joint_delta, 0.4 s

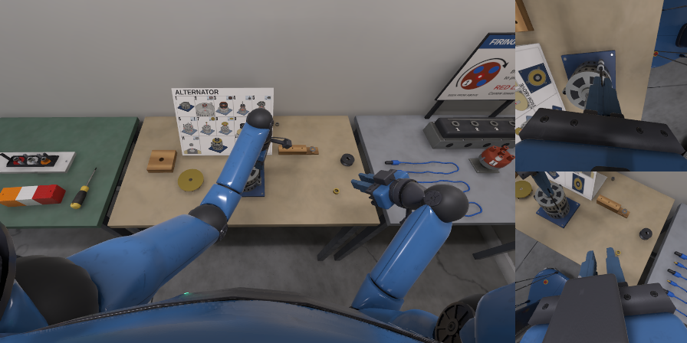R joints 29 -3 136 40 -103 -54, 457 -264 306, 60 38 -70, 65 -74 16, 20. L joints -20 30 76 0 -107 99, 578 34 177, 0 0 -100, -98 19 0, 4. Torso joints 826. Base. Camera 100 5 888, 53 4 -84, 8 -100 0

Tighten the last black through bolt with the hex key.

L500500496499504885496 B500500500
